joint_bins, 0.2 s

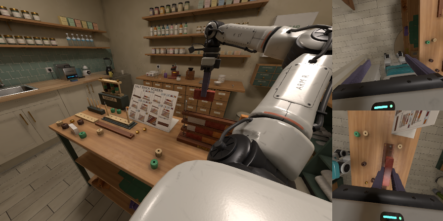R joints 38 132 -37 82 -60 103 -31, 182 -644 333, -1 0 -100, 0 -100 0, 25. L joints 162 10 -126 68 -21 108 -135, 362 84 492, 0 0 -100, 0 -100 0, 128. Torso joints 389. Base. Head -63 29. Camera 111 -81 525, 40 -78 -48, -89 -45 0

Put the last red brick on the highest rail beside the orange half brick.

128 128 128 128 128 128 128 1 128 128 128 128 128 128 128 255 128 87 128 128 128 128
